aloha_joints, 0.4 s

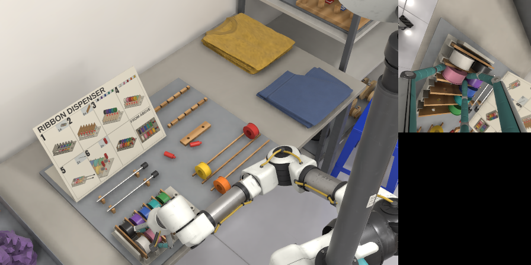R joints 70 -5 -96 105 38 -91 88, 479 276 66, 45 18 -87, 81 32 49, 43, tips 0 -61 200, 9 6 200, -10 6 200. Torso joints 328. Base. Camera -334 449 1449, 61 -26 -75, -40 -92 0
[1.227, -0.081, -1.671, 1.834, 0.660, -1.596, 1.535, 0.25, 0.000, -0.061, 0.200, 0.009, 0.006, 0.200, -0.010, 0.006, 0.200, 0.328, 0.000, 0.000, 0.000]

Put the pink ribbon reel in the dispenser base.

[1.232, -0.080, -1.677, 1.834, 0.663, -1.590, 1.539, 0.26, 0.000, -0.067, 0.200, 0.010, 0.005, 0.200, -0.009, 0.005, 0.199, 0.328, 0.000, 0.000, 0.000]
